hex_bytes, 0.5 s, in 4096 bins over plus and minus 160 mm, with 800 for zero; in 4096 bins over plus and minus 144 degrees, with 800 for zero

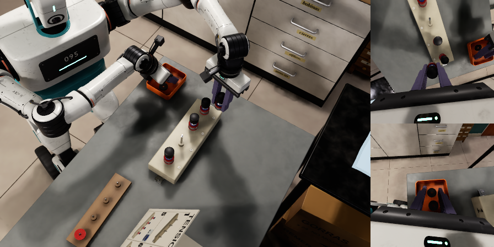R 16 1113 857, 42 82 39, 68 0 -73, 39. L 171 991 666, 0 100 0, -70 0 71, 29. Base. Camera 1135, 5 86 51, 100 -6 0

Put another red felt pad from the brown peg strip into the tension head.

9808604837ED807815A49800800800800800800FFE800800800
